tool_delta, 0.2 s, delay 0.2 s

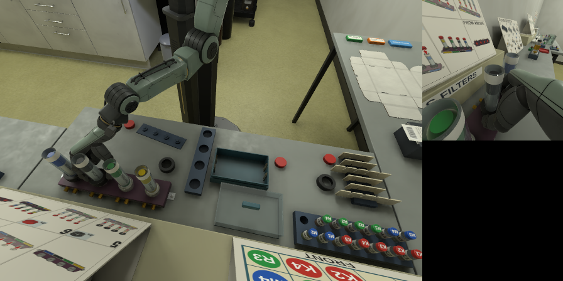R -347 566 259, 6 86 -50, -100 1 -10, 30, tips 19 22 149, 20 89 150, 8 54 76, -13 51 67. Base. Camera 622, 1 82 57, 100 -2 0

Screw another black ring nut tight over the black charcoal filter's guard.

R500499501495499510501t500499500i500501500m500499501r500499500 B500500500
